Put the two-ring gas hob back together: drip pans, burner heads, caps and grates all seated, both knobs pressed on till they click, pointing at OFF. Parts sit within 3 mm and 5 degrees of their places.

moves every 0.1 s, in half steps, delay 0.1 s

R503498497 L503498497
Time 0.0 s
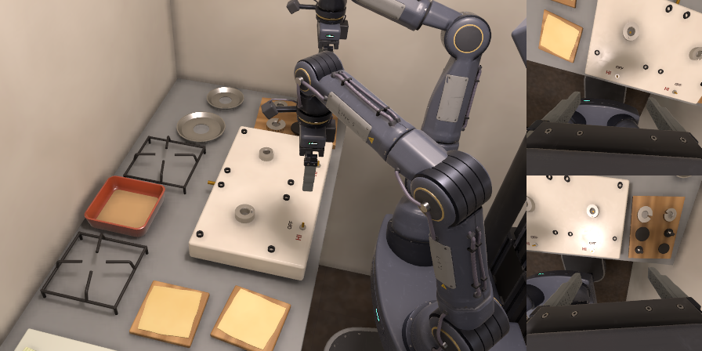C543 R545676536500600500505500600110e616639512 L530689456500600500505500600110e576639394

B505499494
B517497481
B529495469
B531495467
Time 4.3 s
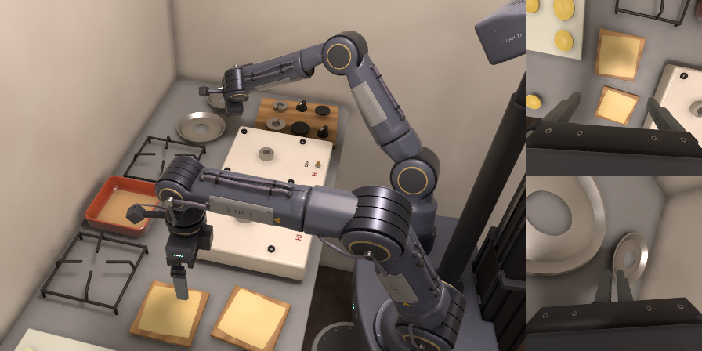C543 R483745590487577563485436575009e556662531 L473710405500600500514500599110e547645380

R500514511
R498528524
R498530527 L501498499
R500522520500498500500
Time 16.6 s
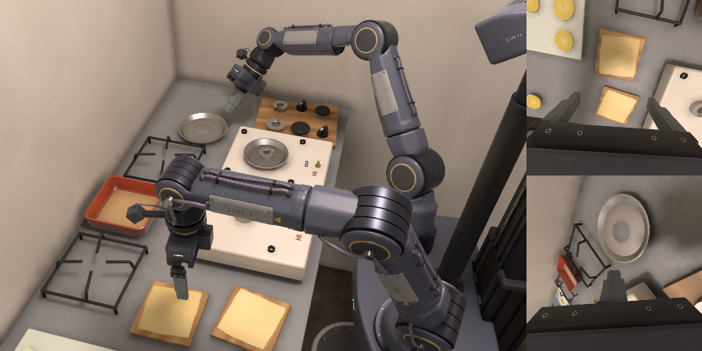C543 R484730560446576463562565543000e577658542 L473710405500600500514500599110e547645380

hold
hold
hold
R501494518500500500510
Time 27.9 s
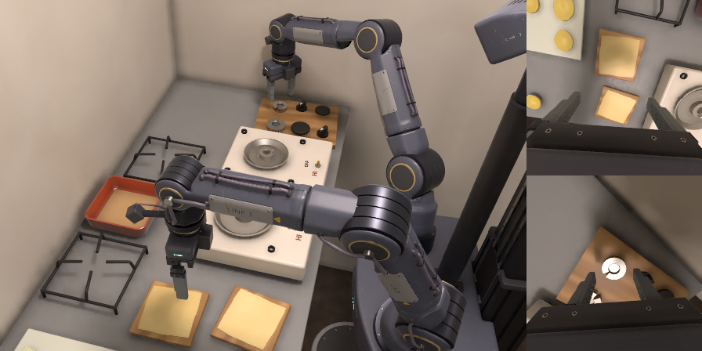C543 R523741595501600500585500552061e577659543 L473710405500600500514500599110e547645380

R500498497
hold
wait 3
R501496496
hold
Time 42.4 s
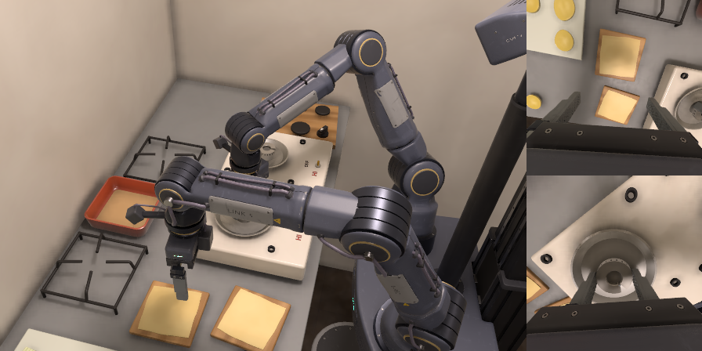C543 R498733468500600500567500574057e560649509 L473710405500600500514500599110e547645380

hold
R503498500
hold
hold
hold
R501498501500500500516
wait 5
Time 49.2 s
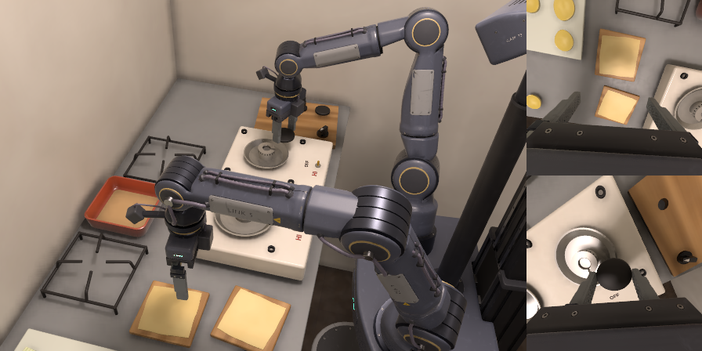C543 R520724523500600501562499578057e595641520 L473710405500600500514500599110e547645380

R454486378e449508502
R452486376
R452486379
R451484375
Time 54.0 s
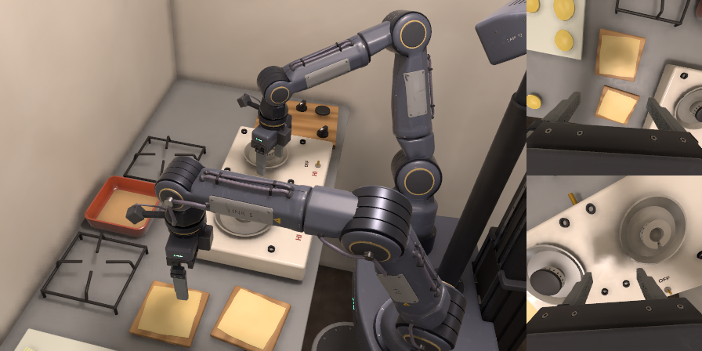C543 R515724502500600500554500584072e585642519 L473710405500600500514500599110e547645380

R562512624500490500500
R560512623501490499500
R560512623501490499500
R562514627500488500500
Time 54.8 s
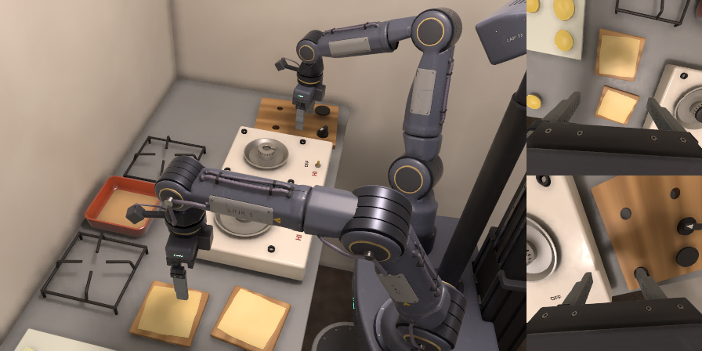C543 R542731560500600500539501592072e602640520 L473710405500600500514500599110e547645380

R560514623500490500500
R559516621501490501500
R558520617503490500500
R538534580501492499500
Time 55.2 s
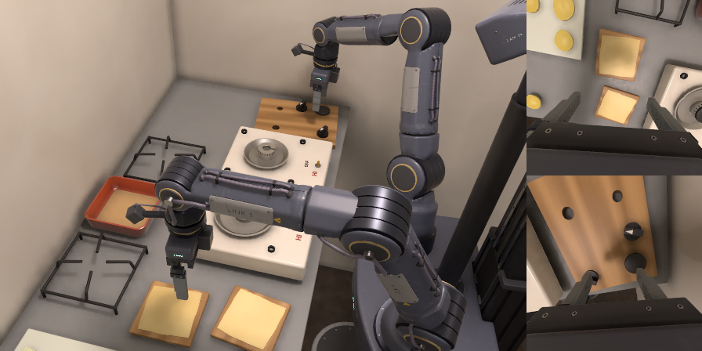C543 R553734583499600499534501594072e598643525 L473710405500600500514500599110e547645380

R516548534
R503538503
hold
R500500497
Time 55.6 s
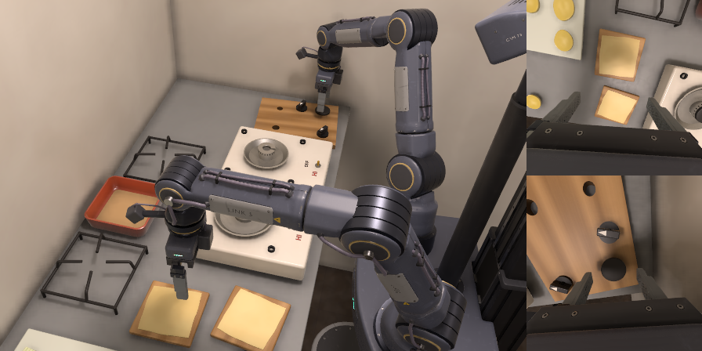C543 R557742591500600499531501595072e593647532 L473710405500600500514500599110e547645380

hold
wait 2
R501496496
hold
hold
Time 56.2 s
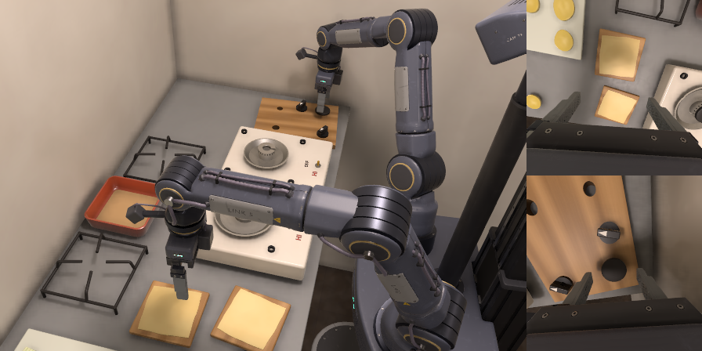C543 R557742591500600500531500595072e593647532 L473710405500600500514500599110e547645380

hold
R503512497501500501490
R503524497
R503528497
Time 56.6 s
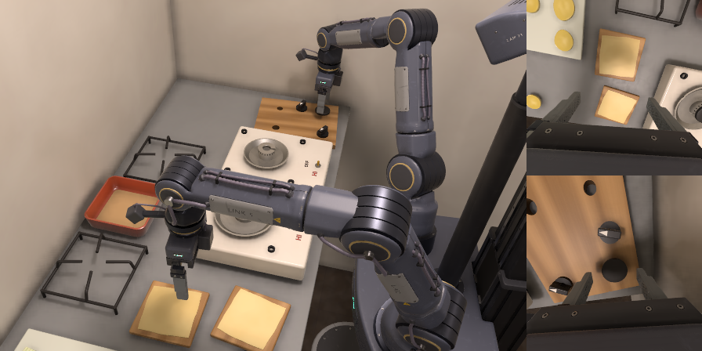C543 R557744591500600500531500595072e593647532 L473710405500600500514500599110e547645380

R501524499
hold
R501502499
hold
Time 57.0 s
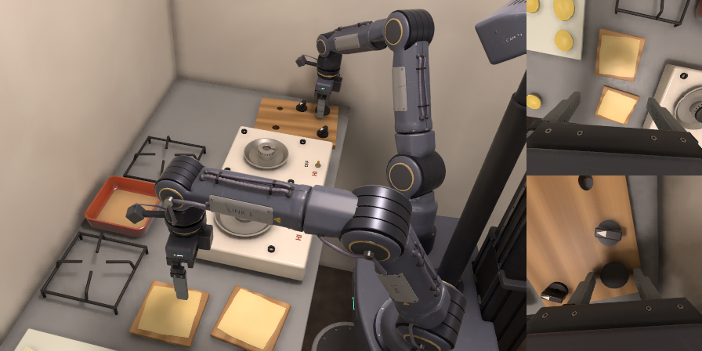C543 R557748591500600500531500595062e592648534 L473710405500600500514500599110e547645380

hold
R501498499500500500474
hold
hold
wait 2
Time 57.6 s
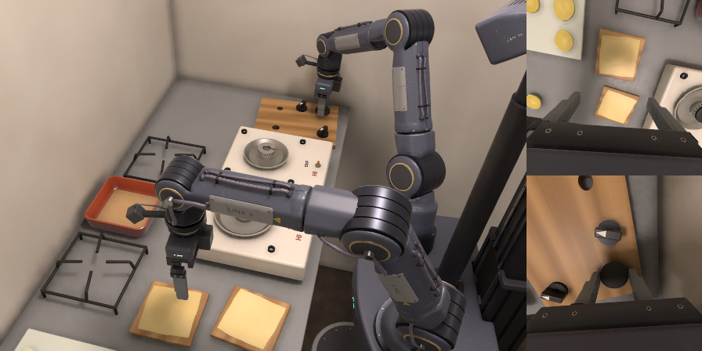C543 R557748591500600500531500595046e592648534 L473710405500600500514500599110e547645380

hold
R500484497
R500456494
R483442471
R457448433
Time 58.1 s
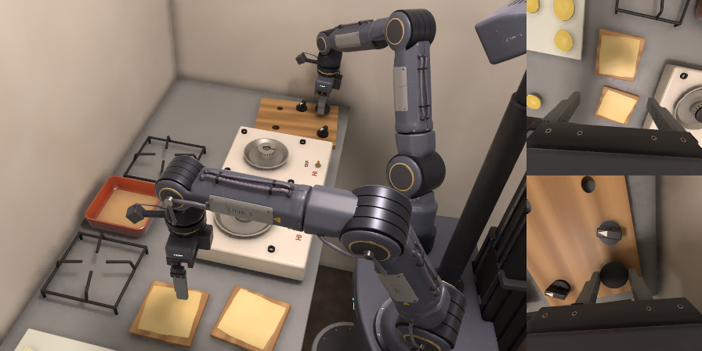C543 R556742590500600500531500595046e594646530 L473710405500600500514500599110e547645380

R438458401
R434464391
R431464391
R432464393
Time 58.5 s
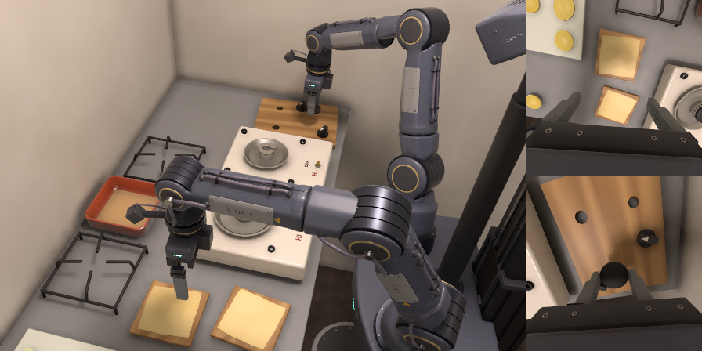C543 R545735573500600501531500595046e597642524 L473710405500600500514500599110e547645380

R432466393
R434466394
R431466394
R432466396
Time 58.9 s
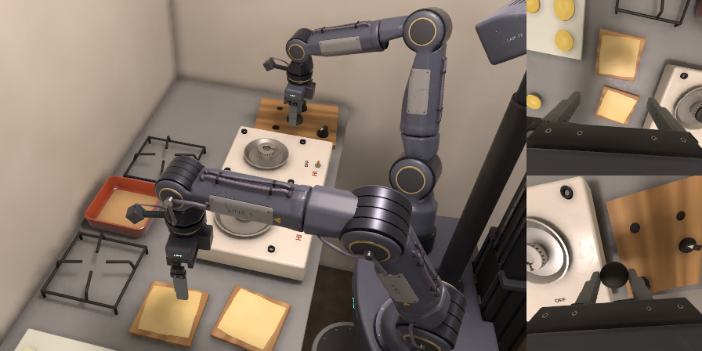C543 R530728550500600501531500595046e598641521 L473710405500600500514500599110e547645380

R434466397
R435468396e457508505
R450488420
R475520460
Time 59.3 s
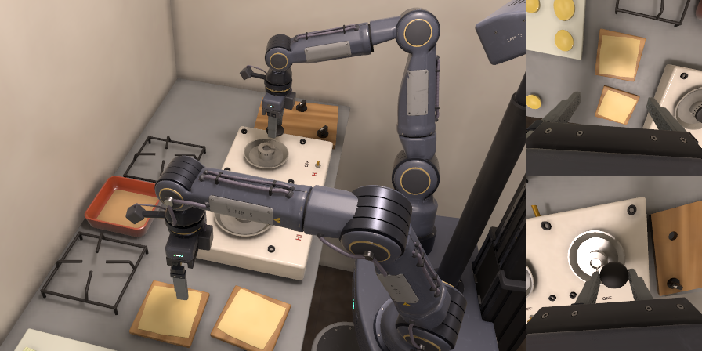C543 R513720525500600501531500595046e589642522 L473710405500600500514500599110e547645380

R495530489
R501518499
hold
hold
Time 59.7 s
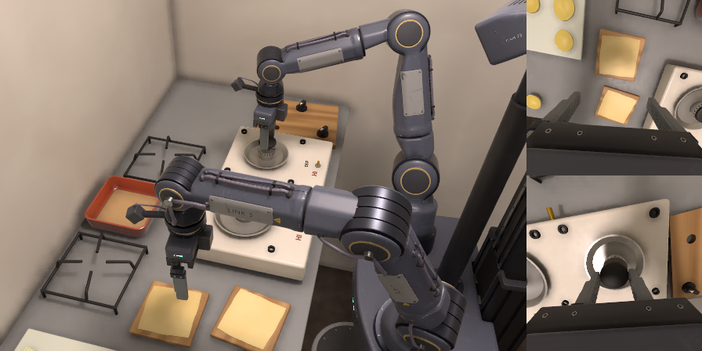C543 R511725522500600500531500595046e587643522 L473710405500600500514500599110e547645380

hold
hold
R501498501
hold
hold
R503498500
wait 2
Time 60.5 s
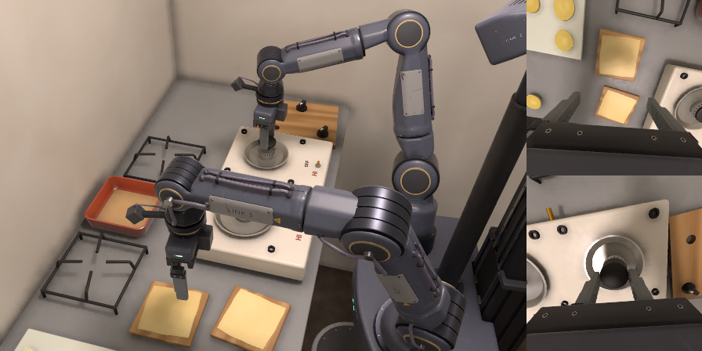C543 R512725522500600500531500595046e587643522 L473710405500600500514500599110e547645380

R503510500
R503522500
R501524501
R500518500
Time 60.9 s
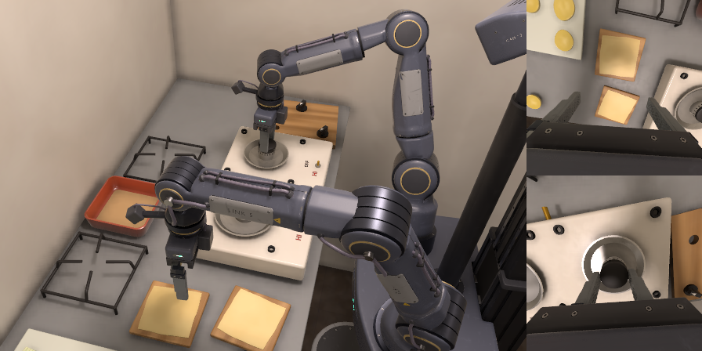C543 R512729523500600500531500595046e586643523 L473710405500600500514500599110e547645380

R501510499
hold
hold
R501498499
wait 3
R503498500500500500516
hold
hold
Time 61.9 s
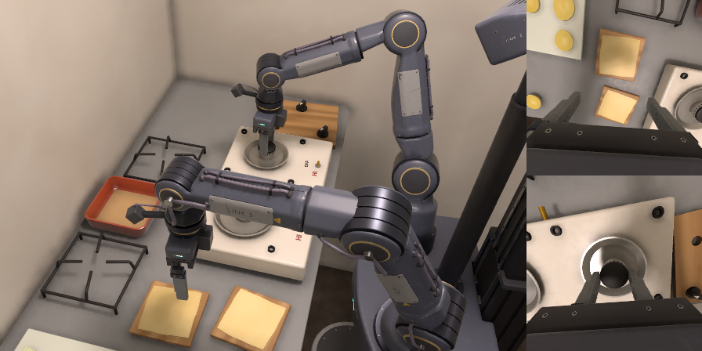C543 R511730523500600500531500595046e585643523 L473710405500600500514500599110e547645380

hold
hold
hold
R499492499
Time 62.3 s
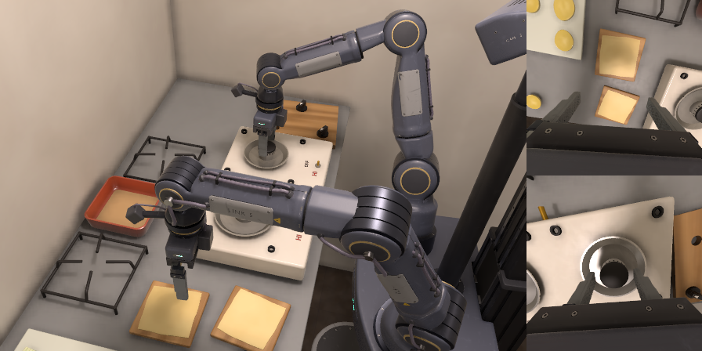C543 R511730523500600500531500595062e585643523 L473710405500600500514500599110e547645380

R490472498501498501500
R465464501501492504500
R421482504503486509500
R384504510503482511500
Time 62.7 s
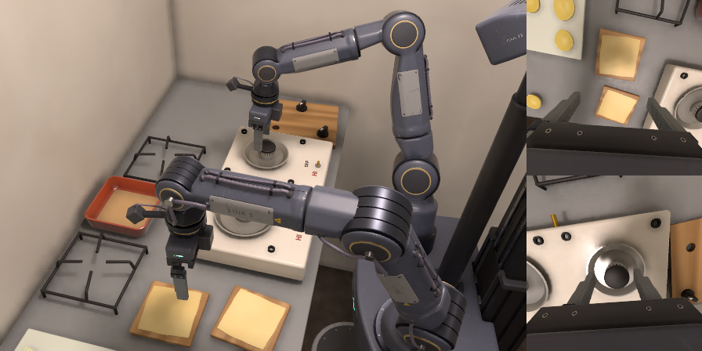C543 R503725523496600501526500597062e580645523 L473710405500600500514500599110e547645380

R370512509503480514500
R367510509503478514500
R370510509503478514500
R367512509503478514500
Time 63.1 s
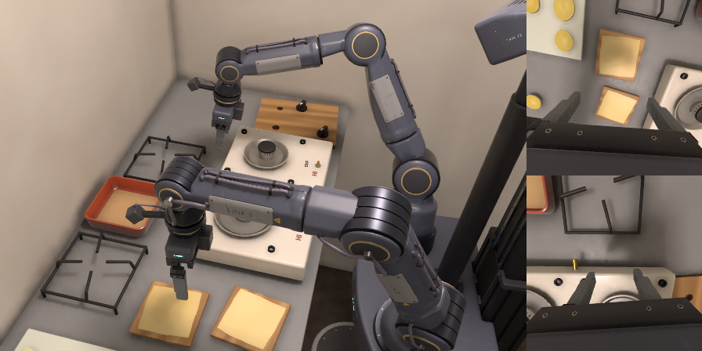C543 R478727525489599501512500599062e565652524 L473710405500600500514500599110e547645380

R373518509501480516500
R399528506501484513500
R448540503
R484538501501498504500
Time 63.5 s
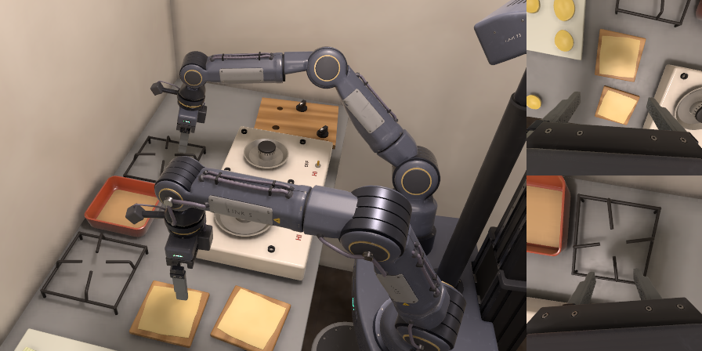C543 R453734527480598500499500600062e543669522 L473710405500600500514500599110e547645380

R501522501
hold
hold
R501514501499500501464
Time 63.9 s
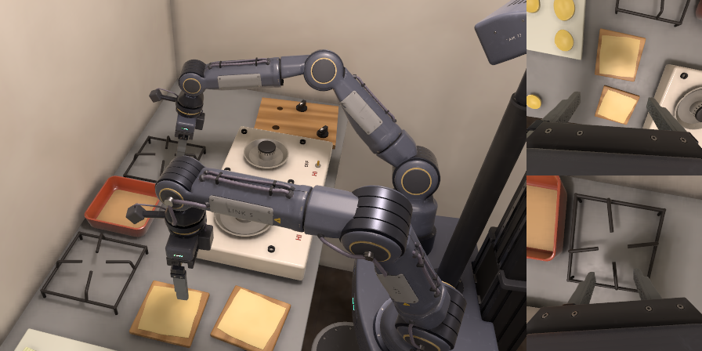C543 R453737527479598500499500600062e543669523 L473710405500600500514500599110e547645380

R501530501
R501536501
R503530500
R503518500
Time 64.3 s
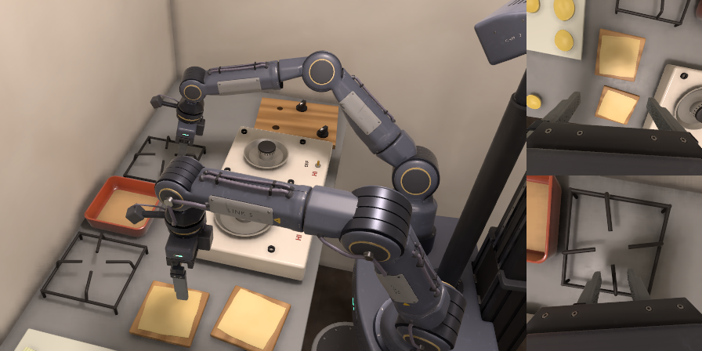C543 R453743527479598500499500600035e543670524 L473710405500600500514500599110e547645380

hold
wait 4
R501498499500500500474
hold
hold
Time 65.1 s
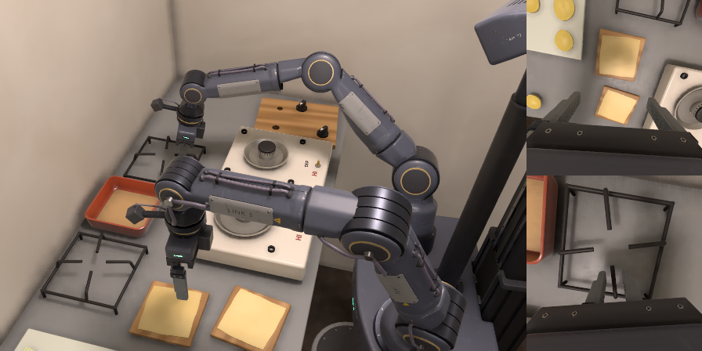C543 R453744527479598500499500600026e542671524 L473710405500600500514500599110e547645380

hold
hold
R503498500
R503480500
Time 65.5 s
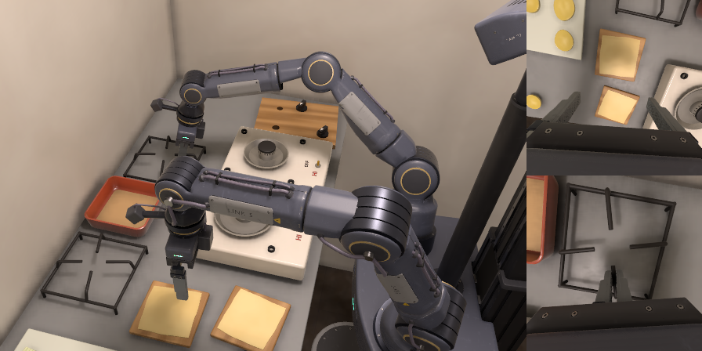C543 R453744527479598500499500600006e542671524 L473710405500600500514500599110e547645380

R504448499
R520416497
R550400497
R585412496e583430514
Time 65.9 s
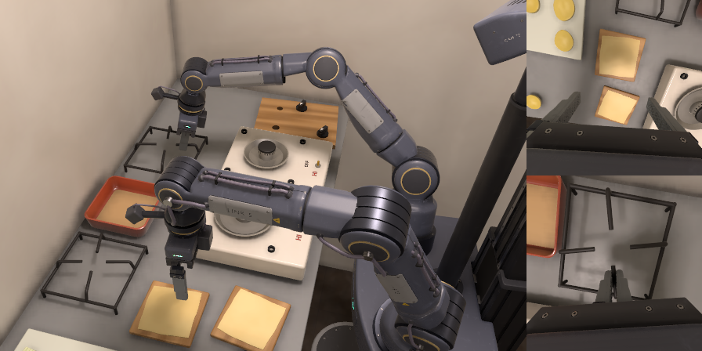C543 R458730527479598500499500600006e549664523 L473710405500600500514500599110e547645380

R616444490
R635470489
R642478488
R643478489
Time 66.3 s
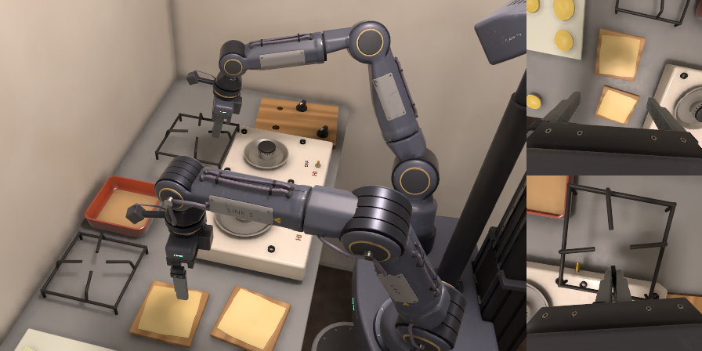C543 R485721525479598500499500600006e574648525 L473710405500600500514500599110e547645380

R643480489
R642480488
R639480491
R610496493
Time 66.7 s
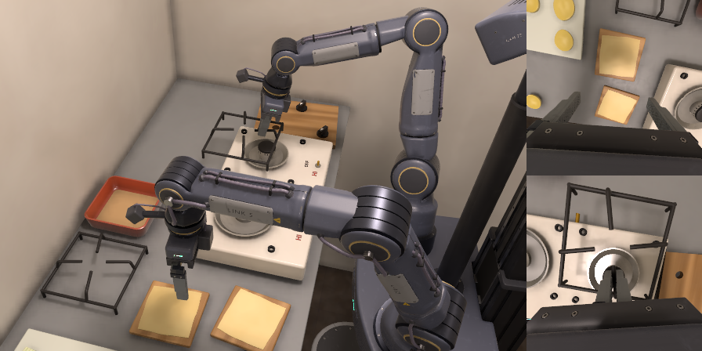C543 R515717523479598500499500600006e603640519 L473710405500600500514500599110e547645380

R561524494
R521534496
R506518500
hold
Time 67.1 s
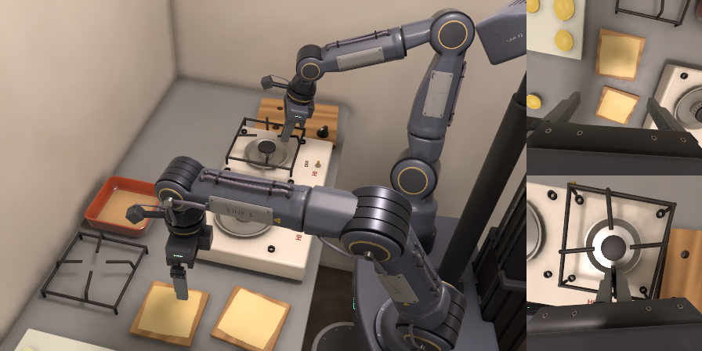C543 R523723522480598500499500600006e609639516 L473710405500600500514500599110e547645380

hold
R501496499500500503500
hold
hold
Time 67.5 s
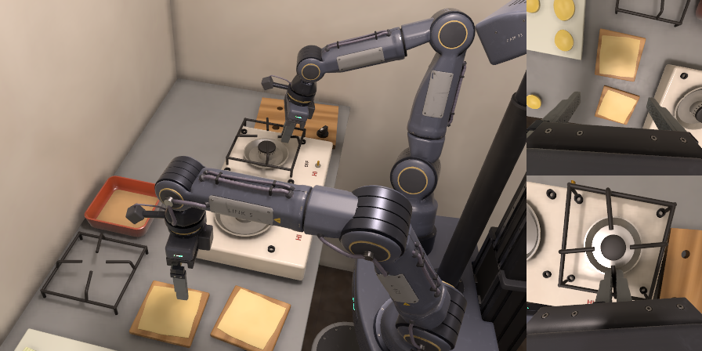C543 R523723522479598499499500600006e609639516 L473710405500600500514500599110e547645380

R500510500501498501500
R499522499501496501500
R500524497
R501518499
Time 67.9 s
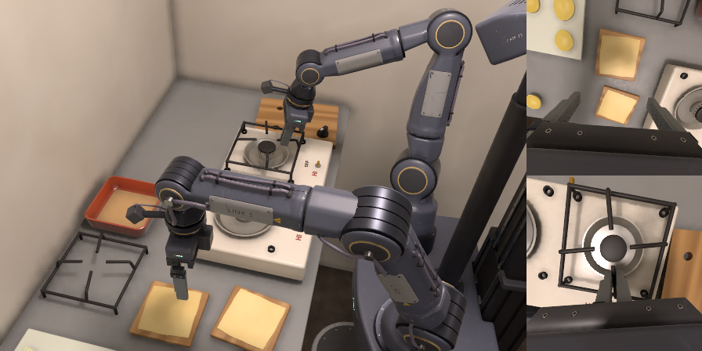C543 R522727522479598500497500600006e607639517 L473710405500600500514500599110e547645380

R503508500
hold
R501498499
hold
R501500499500500500520 L501498499500500500460
L501498499500500500460
L501500499500500500460
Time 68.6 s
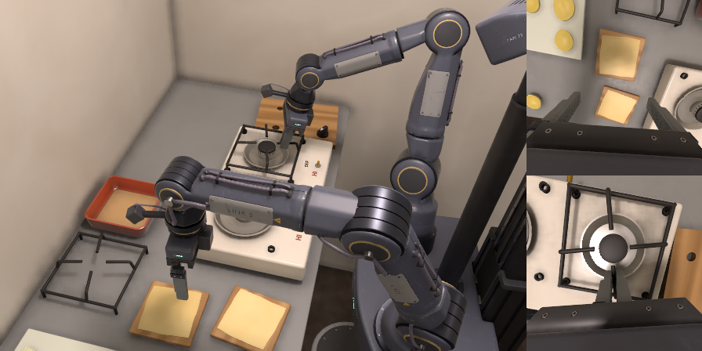C543 R522728522479598500497500600006e607639517 L473710405500600500514500599110e547645380

L503500500500500500460
L503498500500500500460
L503498500500500500460
L501498499500500500460
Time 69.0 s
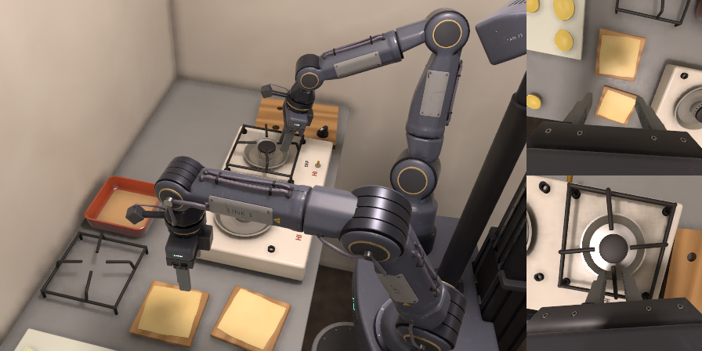C543 R522728522479598500497500600026e606639517 L473710405501600500514500599059e547645380

hold
hold
hold
R503494500 L499500501
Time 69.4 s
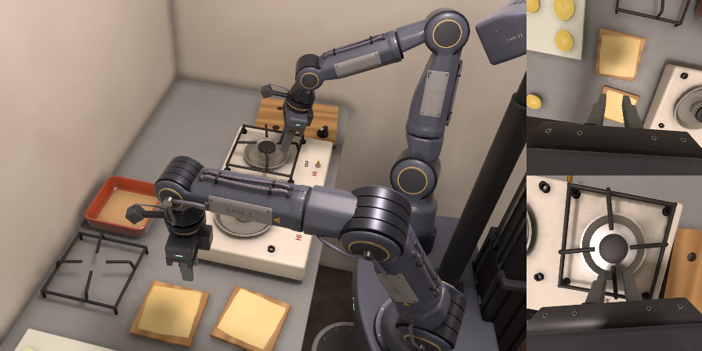C543 R522728522479598500497500600026e606639517 L473710405501600500514500599026e547645380

R504468504499500499500 L480504514501498504500
R507438513500500494500 L457512528501496510500
R522420543502500482500 L431526544503494517500
R536418568502500470500 L410536557502492523500
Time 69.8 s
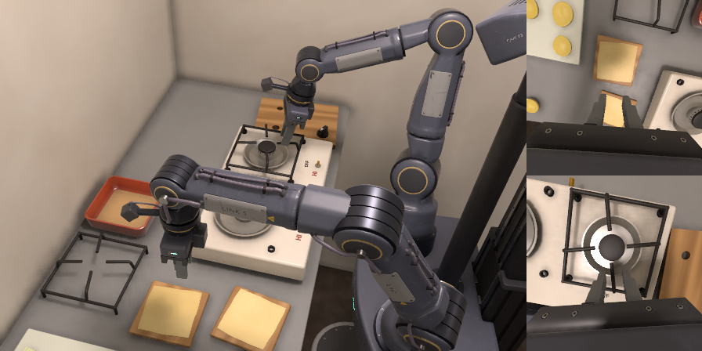C543 R524719525482598500497500600026e609639516 L466712409496600500512500599026e541648385

R534446564500500472500 L400542564502492525500
R525476543500500480500 L396542565502490528500
R514494520 L397542564502490531500
L400542561502490531500
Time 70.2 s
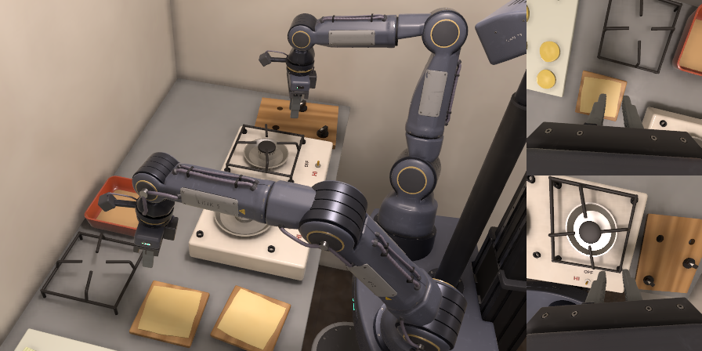C543 R529710536499600500497500600026e605639518 L445721423478597501505500600026e530658396

L407546557501492527500
L421548548500492523500
L451552530501496516500
L484544510501498507500
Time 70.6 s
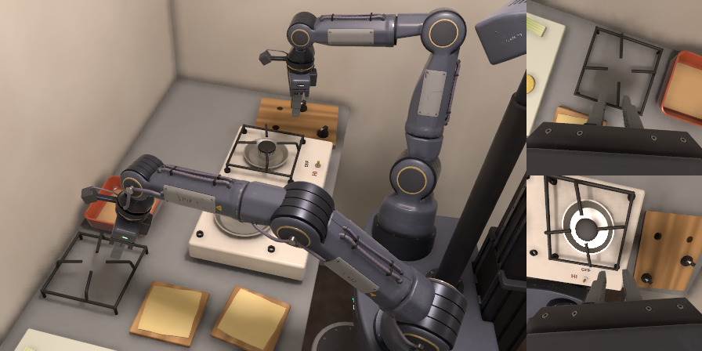C543 R530710536499600500497500600026e605639518 L428730433462593499499500600026e522668405

L500524497
hold
hold
hold
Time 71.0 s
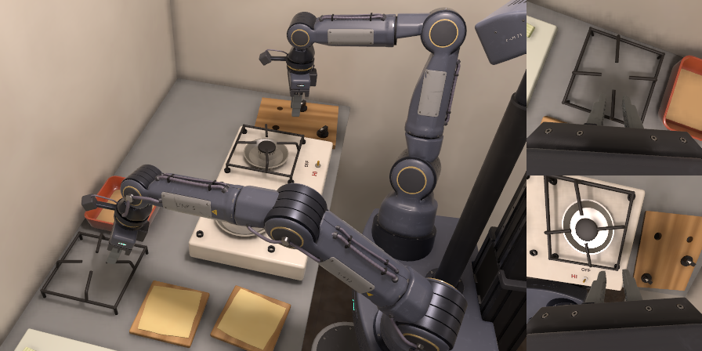C543 R530710536499600500497500600026e605639518 L425736435460592499499500600026e521670406

L501516499
L501532496
L501538496
L503528497500500503500
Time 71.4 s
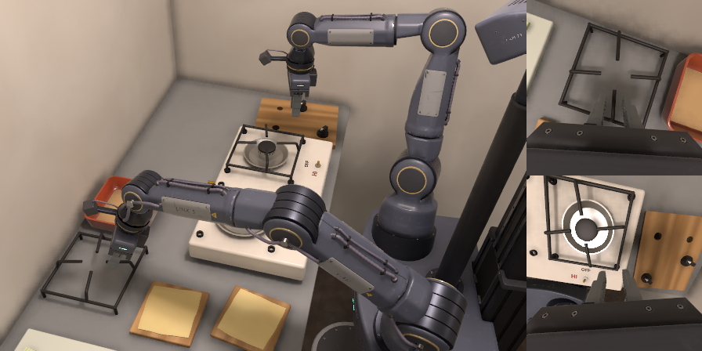C543 R530710537499600500497500600026e605639518 L425741434460592499499500600026e521671406

L501516499
L501504499
hold
hold
L501498499500500500474
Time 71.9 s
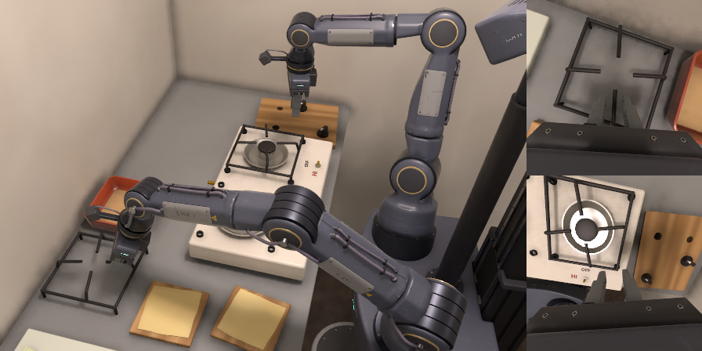C543 R530710536499600500497500600026e605639518 L425744434459591499499500600026e520671406

hold
hold
hold
hold
hold
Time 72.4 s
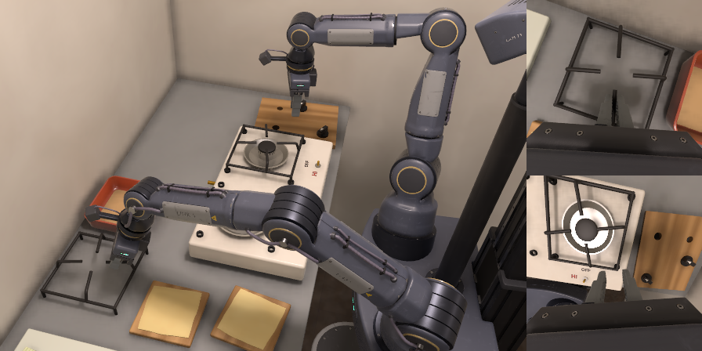C543 R530710536499600500497500600026e605639518 L425744434459591499499500600006e520671406

L504494499
L504466499
L507432502
L527402510
L556396521
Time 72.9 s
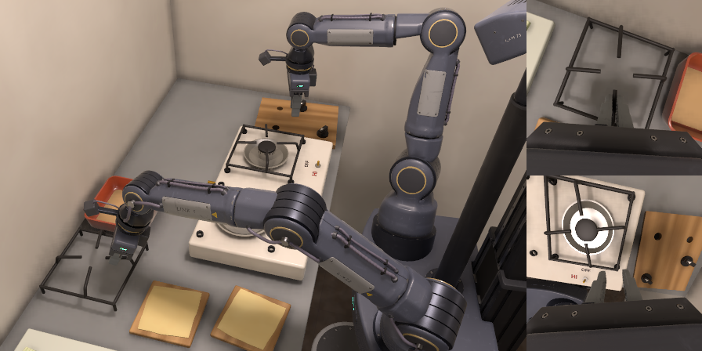C543 R529710536499600500497500600026e606639518 L426736435460591499499500600006e523667406

L591414534
L615442544
L625462549500502500500
L627466547
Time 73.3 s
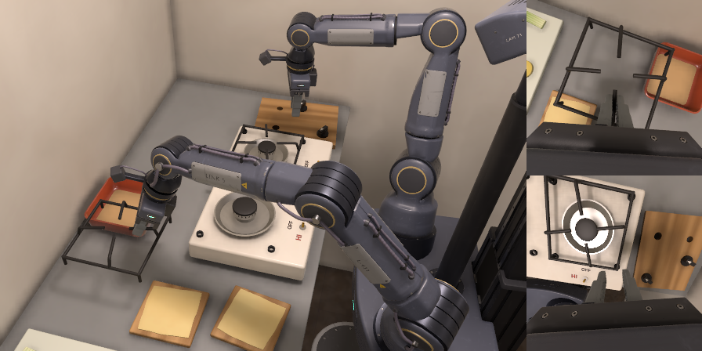C543 R530710537499600500497500600026e605639518 L447720443459591499499500600006e541650405

L629468547
L631466549
L628466549
L628466549
